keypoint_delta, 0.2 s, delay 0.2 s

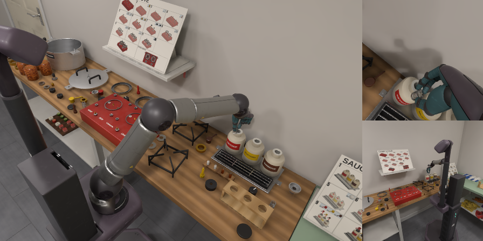R 292 756 851, -1 100 0, 56 1 83, 13, tips 14 31 124, 24 59 126, 6 59 125, -10 43 56, -22 42 51. Base. Camera 942, 3 65 76, 100 -5 0

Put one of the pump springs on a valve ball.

R526509530508500512496499487t502512497i498493497m500496498r500500500l500500500 B500500500
